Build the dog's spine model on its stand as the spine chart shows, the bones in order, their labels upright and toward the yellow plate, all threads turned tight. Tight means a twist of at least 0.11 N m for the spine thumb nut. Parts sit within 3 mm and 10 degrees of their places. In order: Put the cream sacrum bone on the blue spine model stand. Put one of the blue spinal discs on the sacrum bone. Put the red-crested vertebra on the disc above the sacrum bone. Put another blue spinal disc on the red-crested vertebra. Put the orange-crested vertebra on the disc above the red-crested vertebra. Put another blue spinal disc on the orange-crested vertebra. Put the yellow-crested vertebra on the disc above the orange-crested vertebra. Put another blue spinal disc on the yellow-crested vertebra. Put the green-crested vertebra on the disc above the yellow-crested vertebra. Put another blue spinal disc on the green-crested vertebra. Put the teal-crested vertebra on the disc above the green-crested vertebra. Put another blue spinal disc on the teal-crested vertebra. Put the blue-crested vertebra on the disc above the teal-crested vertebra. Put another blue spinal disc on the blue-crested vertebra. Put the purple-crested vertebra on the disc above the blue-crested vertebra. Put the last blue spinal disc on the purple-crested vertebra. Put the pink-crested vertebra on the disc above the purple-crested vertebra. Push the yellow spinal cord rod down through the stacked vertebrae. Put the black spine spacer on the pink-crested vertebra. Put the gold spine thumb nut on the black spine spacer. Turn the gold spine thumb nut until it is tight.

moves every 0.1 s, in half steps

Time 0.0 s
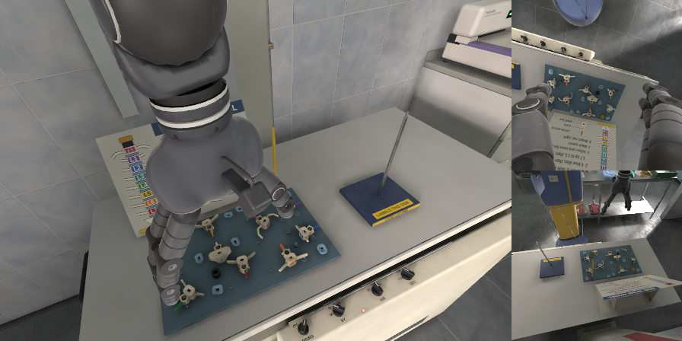C542 R484572295500600500417500444152t500408677i515590678m485590678e590465326

R499498497t500501500i500499500m500499500
R506510501t500509500i500491500m500491500
R517528507t500512500i500488500m500488500
R530550517t500511499i500489499m500489499
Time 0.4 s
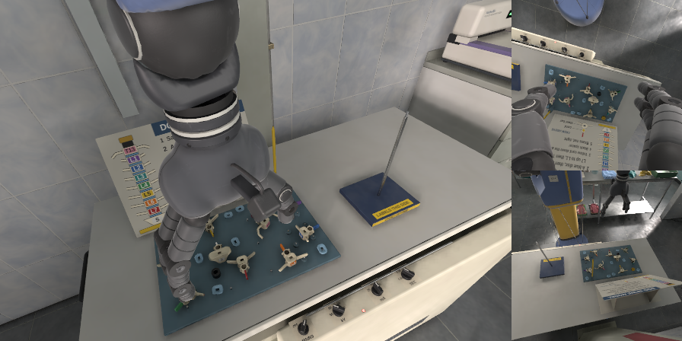C542 R486576297500600500417500444138t500419677i515579679m485579679e591466328

R539568525t500508499i500490499m500490499
R544578527t500506500i500489500m500489500e521540551
R548582529t500506500i500488500m500488500e522540550
R543572525t500506500i500488500m500488500
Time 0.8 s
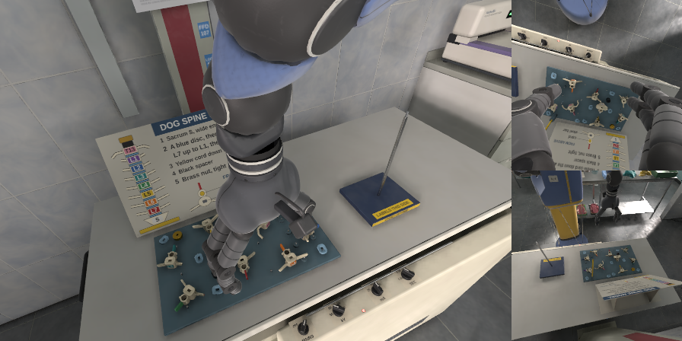C542 R496593303500600500417499444116t500427677i515566678m485566678e595474338

R533558519t500507500i500488500m500488500
R523542513t500508500i500488500m500488500
R515528506t500509500i500488500m500488500
R508512502t500509500i500488500m500488500
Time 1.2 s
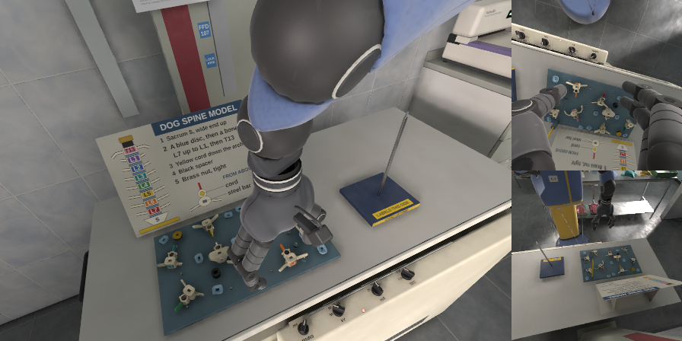C542 R500602306500600500417499444092t500437677i515551678m485551678e598480344

R503502499t500509500i500488500m500488500
Rt500509500i500488500m500488500
Rt500510500i500488500m500488500
Rt500510500i500489500m500489500
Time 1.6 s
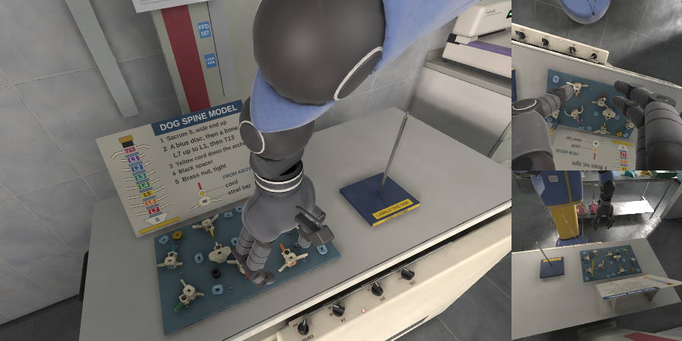C542 R501602306499600500417499444066t500449677i515537678m485537678e598480345

Rt500512500i500495500m500495500
Rt500512500i500496500m500496500
R499496495t500512500
Rt500503499i500496499m500496499
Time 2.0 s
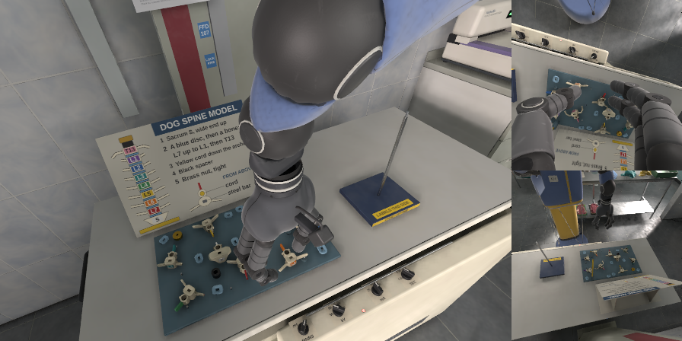C542 R500602306499600500417499444046t500463677i515532678m485532678e598480345

R500496496t500510497i500490498m500490498
Rt500503500i500498500m500498500
Rt500510498i500495499m500495499
Rt500500501i500505501m500505501 B501501500
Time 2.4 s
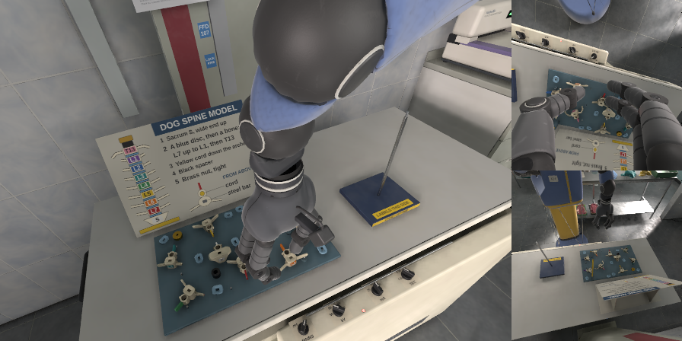C542 R501601306499600500417499444033t500470675i515526677m485526677e598480345

Ri500505501m500505501 B506506497
B515514493
Rt500498501 B524523489
B533530485
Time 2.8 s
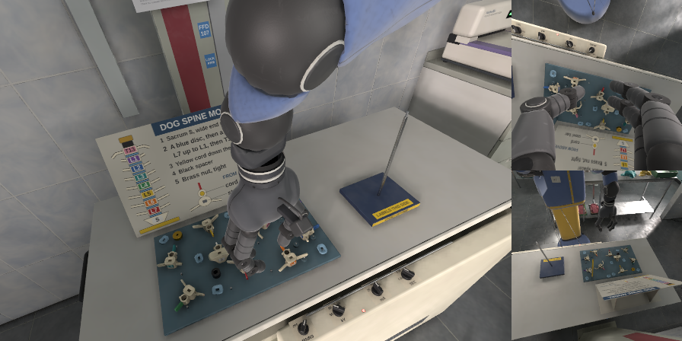C542 R495601310499600500416499445041t500468676i515531678m485531678e593480347

B540537482
B545541480
B547543479
B547543479
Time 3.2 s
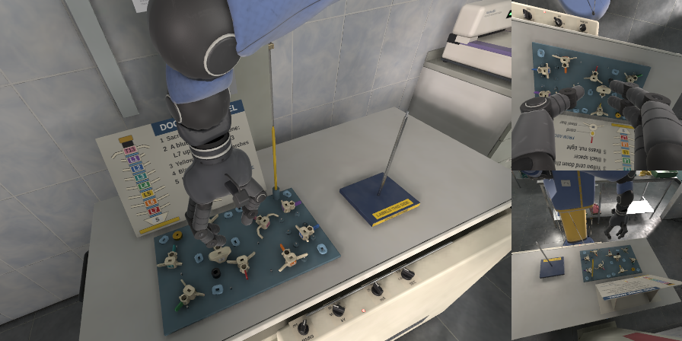C542 R475602325500600500413499451042t500467677i515531678m485531678e578480354

B544540481
B538534484
B531528487
B522521490
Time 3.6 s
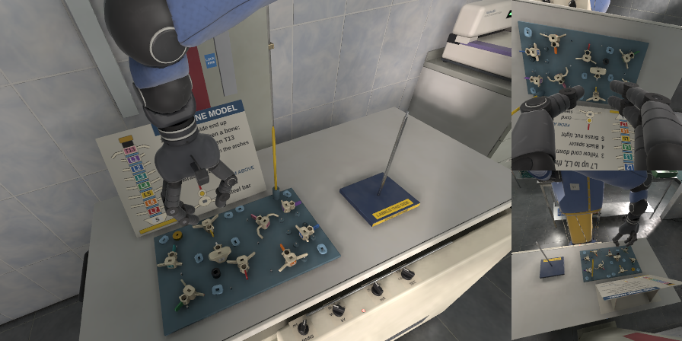C542 R461602337500600500411500455042t500467677i515531678m485531678e565480362

B512511495
hold
hold
hold
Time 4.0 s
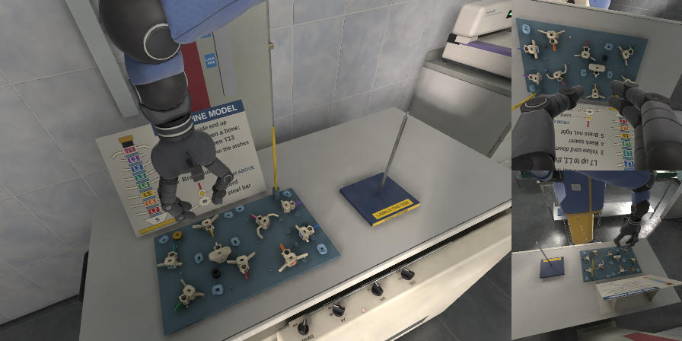C542 R460601338499600500411499455042t500467677i515531678m485531678e562480364

hold
hold
hold
hold
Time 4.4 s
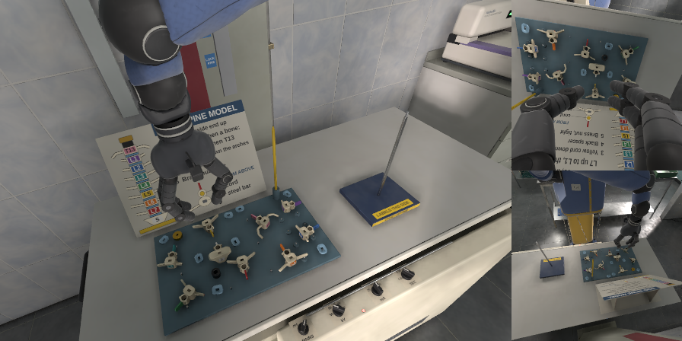C542 R460602338500600500411499455042t500467677i515531678m485531678e562480364

R500496496500498500500
R500486496500484500500
R500478496500466500500
R503474490498450499500
